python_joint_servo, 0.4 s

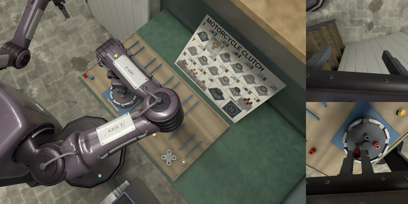R joints 101 31 -115 112 -69 2 45, 412 -107 127, 0 0 -100, -82 -57 0, 15. L joints 25 12 8 86 18 -114 -59, 545 371 126, 0 1 -100, 50 87 0, 110. Torso joints 829. Base. Camera 221 -412 1056, 21 15 -97, 60 -80 1
right.servo_j([1.768, 0.543, -2.001, 1.959, -1.206, 0.034, 0.782])
right.gripper.move(0.015)
left.servo_j([0.444, 0.212, 0.134, 1.503, 0.315, -1.989, -1.026])
left.gripper.move(0.110)
torso.move(0.829)
base.move(0.000, 0.000, 0.000)

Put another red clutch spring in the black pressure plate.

right.servo_j([1.761, 0.546, -2.003, 1.959, -1.199, 0.023, 0.780])
right.gripper.move(0.000)
left.servo_j([0.445, 0.212, 0.134, 1.502, 0.315, -1.989, -1.026])
